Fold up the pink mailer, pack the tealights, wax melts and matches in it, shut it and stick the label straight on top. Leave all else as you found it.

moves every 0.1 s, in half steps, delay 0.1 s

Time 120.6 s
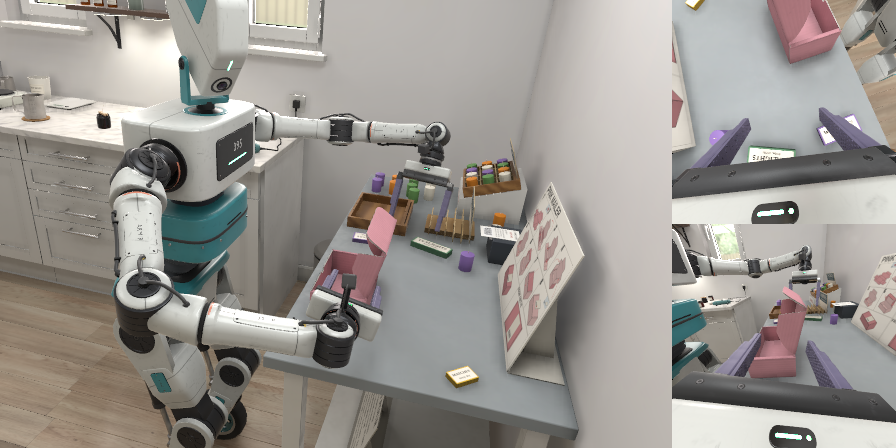C525 R521638475518517597595523478084e434615414 L568649575482592464409498542128e511597629

L561522542552518468500
L559522542552520468500
L556522539547518471500
L535514523530512481500
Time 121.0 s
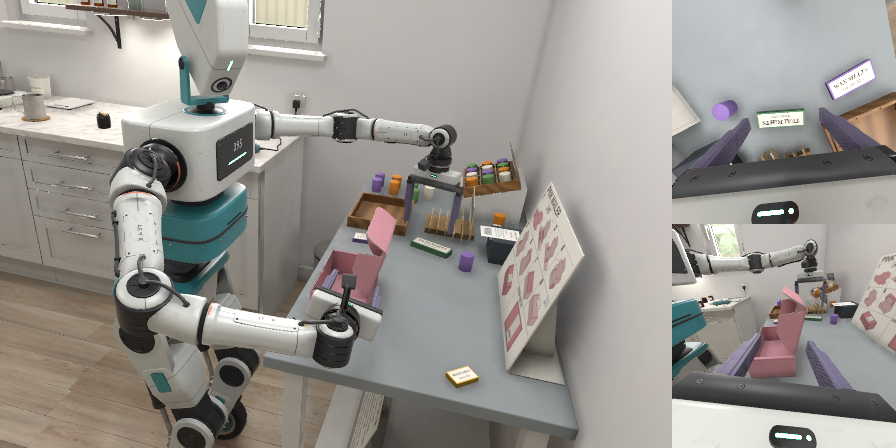C525 R521638475518517597595523478084e434615414 L581653585502600503416500555128e515592620

L513506507
hold
hold
hold
hold
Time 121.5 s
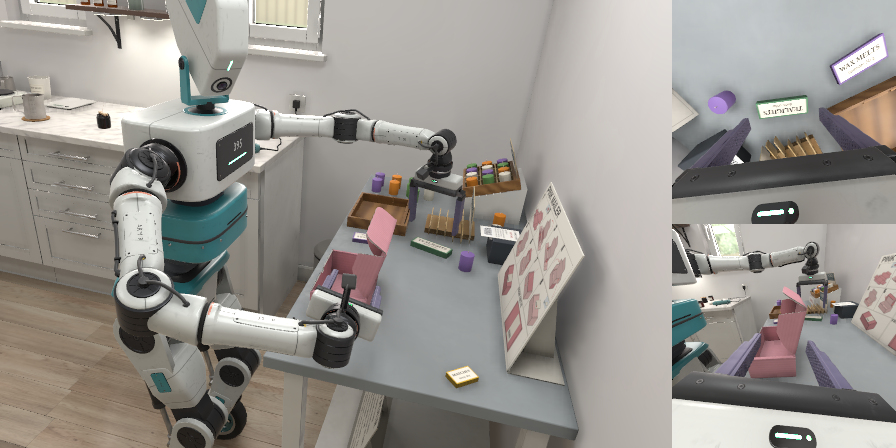C525 R521638475518517597595523478084e434615414 L584654587508599511418500557128e515591618

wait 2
L503532503
L507564506
L508574508
L506566508
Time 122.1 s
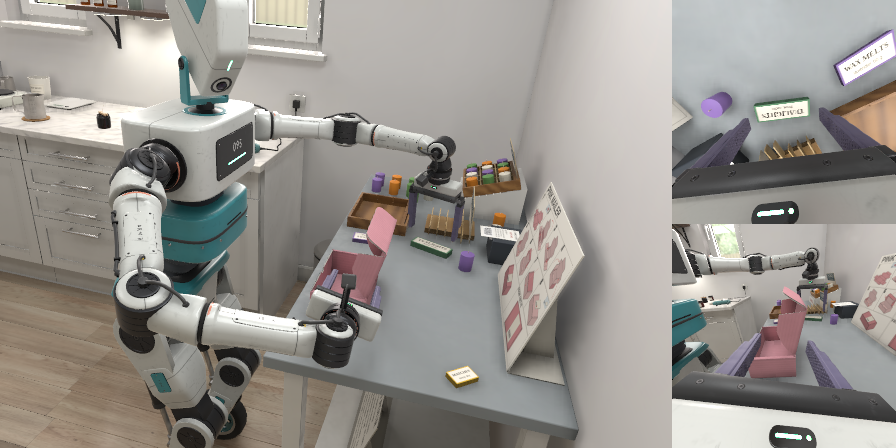C525 R521638475518517597595523478084e434615414 L585661588507599511418499557128e515595617

L505550505
L503532503
L501514502
hold
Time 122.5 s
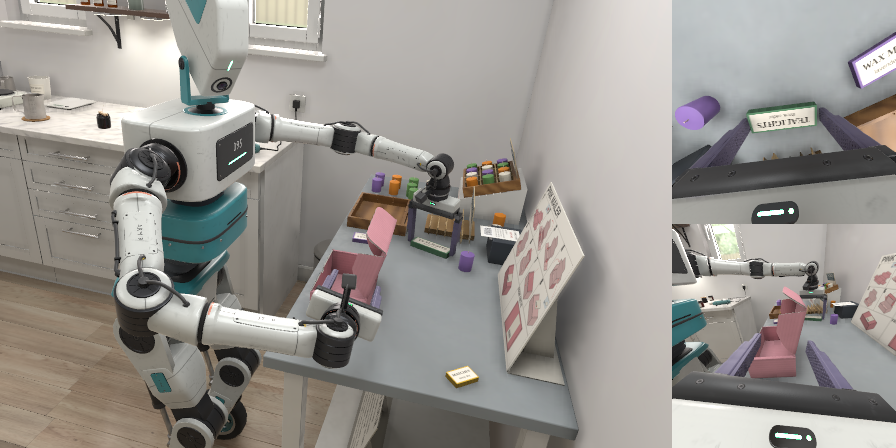C525 R521638475518517597595523478084e434615414 L586673589507599511418499557128e515600616

hold
L500500498500502500460
L500500498500502500460
L500500500500500500460
